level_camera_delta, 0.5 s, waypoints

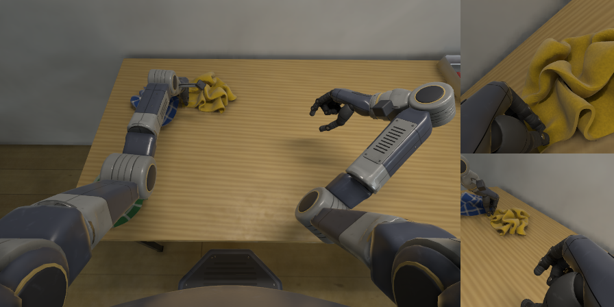R 244 497 391, -45 89 -3, -39 -17 90, 21, tips 15 21 124, 15 72 125, 6 43 75, -10 40 66, -21 39 60. L -171 661 612, 1 100 2, -3 2 -100, 0, tips 15 -39 126, 16 -54 126, 6 -43 72, -10 -40 64, -21 -39 57. Base. Head 0 60. Camera 1479, 0 87 50, 100 0 0

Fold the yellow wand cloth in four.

R501499500500500500499t500499500i500500500m501501499r500500500l500500500 L500498496500500500500t506454476i509542474m500500494r500500495l501499496 B500500500 E500500
